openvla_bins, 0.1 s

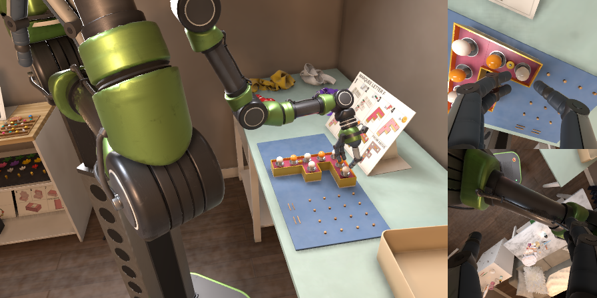R -205 -112 444, 9 82 56, 89 19 -42, 126, tips 0 -75 146, 12 74 147, -12 74 147. L 464 46 1328, 9 82 57, 41 49 -77, 34, tips 0 26 145, 12 -25 147, -12 -24 146. Base. Camera 1736, -9 -82 -56

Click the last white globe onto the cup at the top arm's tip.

128 128 128 128 128 128 255 128 128 128 128 128 128 128 128 128 115 113 127 128 128 128 71 128 128 128 128 128 128 128 127 129 128 128 128
